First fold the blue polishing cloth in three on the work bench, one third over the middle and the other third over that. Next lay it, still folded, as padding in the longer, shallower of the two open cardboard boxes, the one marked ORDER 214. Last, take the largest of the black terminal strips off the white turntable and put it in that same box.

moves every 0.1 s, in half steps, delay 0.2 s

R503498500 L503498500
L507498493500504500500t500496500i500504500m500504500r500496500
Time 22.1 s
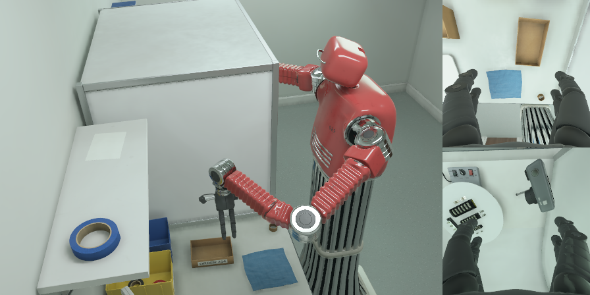C536 R484766641500600500515500401126t518426647i518574647m482574647r482426647e529717709 L489786530500600500485500599126t518574647i518426647m482426647r482574647e553742480

L515500477500512500500t500493500i500508500m500508500r500492500e515480472
R502496499 L526504457500520500500t500490500i500510500m500510500r500490500e531474453
L536506437500528500500t500489500i500510500m500510500r500490500
L543510427500534500500t500491500i500510500m500510500r500490500
L547510425500536500500t500493500i500511500m500511500r500489500
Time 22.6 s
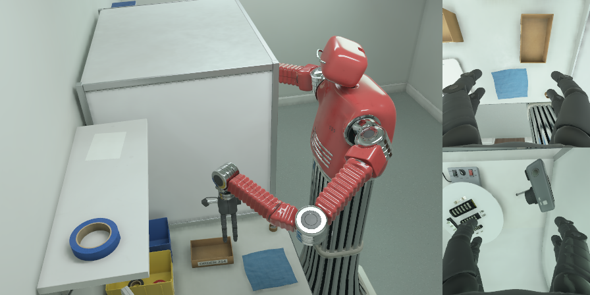C536 R484766641500600500515500401126t518426647i518574647m482574647r482426647e529717709 L493787523500600500496500600114t518565647i518435647m482435647r482565647e556739475

L547510425500536500500t500495500i500511500m500511500r500489500
L543508430500534500500t500495500i500511500m500511500r500489500
L534506444500526500500t500494500i500504500m500504500r500496500
L524504461500518500500t500493500i500504500m500504500r500496500
R501498502 L514502478500512500500t500492500i500503500m500503500r500497500
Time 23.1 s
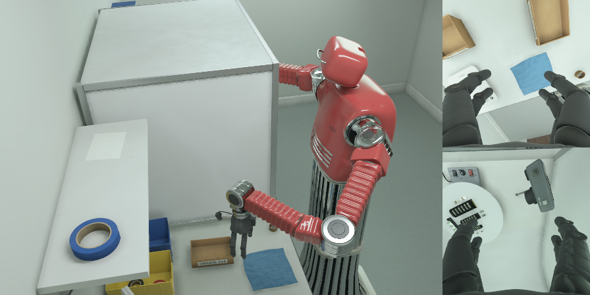C536 R485766640500600500515500401126t518426647i518574647m482574647r482426647e529717709 L505790504500600500528500596088t518555647i518451647m482451647r482550647e573736461

Lt500499500i500509500m500509500r500491500
Lt500488500i500526497m500526497r500474497
Lt500501500i500501500m500501500r500499500
Lt500501500i500496500m500496500r500504500
Lt500503500i500487501m500487501r500513501
